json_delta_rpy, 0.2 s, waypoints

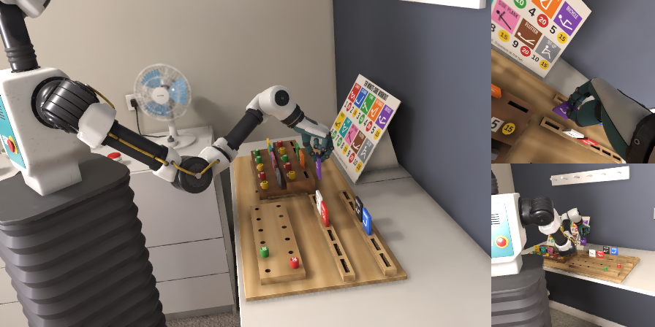R 585 -423 1060, 2 -1 -100, 76 -65 2, 4, tips 15 39 124, 23 57 125, 6 57 125, -10 42 56, -22 42 51. Base. Camera -342 -1178 1574, 60 70 -39, 72 -68 -12

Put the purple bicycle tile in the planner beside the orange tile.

{"arm": {"position": {"x": 26.6, "y": 51.3, "z": -3.9}, "rotation": {"roll": -0.3, "pitch": -0.1, "yaw": 0.0}, "grip": 0.00, "thumb": {"thumb_x": 1.9, "thumb_y": 12.0, "thumb_z": -4.3}, "index": {"index_x": -0.1, "index_y": -6.0, "index_z": -1.8}, "middle": {"middle_x": 0.3, "middle_y": -5.5, "middle_z": -2.0}, "ring": {"ring_x": -0.2, "ring_y": 0.3, "ring_z": -0.3}, "little": {"little_x": 0.4, "little_y": 0.0, "little_z": -0.1}}, "base": {"forward": 0.0, "left": 0.1, "turn_left": 0.0}}
